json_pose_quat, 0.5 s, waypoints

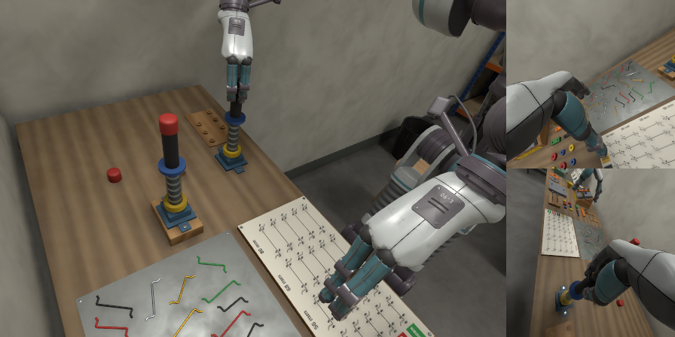R 487 -363 230, 1 0 -100, 55 83 0, 24, tips 21 35 153, 34 80 155, 9 78 154. L 584 143 256, 0 0 -100, -100 0 0, 119, tips 21 13 152, 30 -130 154, 6 -130 154. Base. Camera 875 216 644, -46 -56 -69, -83 55 11
{"right": {"position": [0.487, -0.363, 0.230], "rotation": [0.003, 0.290, 0.957, 0.001], "gripper": 0.024, "thumb": [0.021, 0.035, 0.153], "index": [0.034, 0.080, 0.155], "middle": [0.009, 0.078, 0.154]}, "left": {"position": [0.584, 0.143, 0.256], "rotation": [0.001, -0.707, 0.707, 0.000], "gripper": 0.119, "thumb": [0.021, 0.013, 0.152], "index": [0.030, -0.130, 0.154], "middle": [0.006, -0.130, 0.154]}, "base": [0.000, 0.000, 0.000]}

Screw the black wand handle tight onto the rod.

{"right": {"position": [0.487, -0.362, 0.229], "rotation": [0.001, -0.129, 0.992, 0.000], "gripper": 0.030, "thumb": [0.021, 0.032, 0.153], "index": [0.034, 0.083, 0.155], "middle": [0.009, 0.082, 0.154]}}
